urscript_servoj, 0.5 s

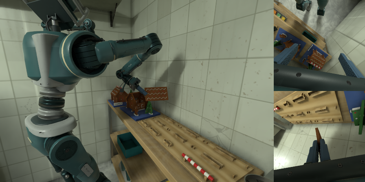R joints 105 24 -126 116 -107 108 -55, 418 -246 195, 26 -76 -60, 66 59 -47, 7. L joints -20 141 58 116 -38 88 -120, 308 159 447, 0 0 -100, 0 100 0, 110. Torso joints 452. Base. Camera -226 -685 385, 77 60 -22, 62 -79 0
servoj([1.8346, 0.4190, -2.1986, 2.0209, -1.8757, 1.8790, -0.9522]) # right
rq_move(240) # right
servoj([-0.3546, 2.4553, 1.0084, 2.0206, -0.6580, 1.5415, -2.0966]) # left
rq_move(0) # left
set_torso([0.452])
set_base([0.000, 0.000, 0.0000])

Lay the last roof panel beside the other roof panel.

servoj([1.8037, 0.0354, -2.1937, 1.7529, -1.8304, 1.8560, -1.2300]) # right
rq_move(255) # right
servoj([-0.3545, 2.4542, 1.0083, 2.0205, -0.6577, 1.5419, -2.0970]) # left
set_base([0.000, 0.000, -0.0004])
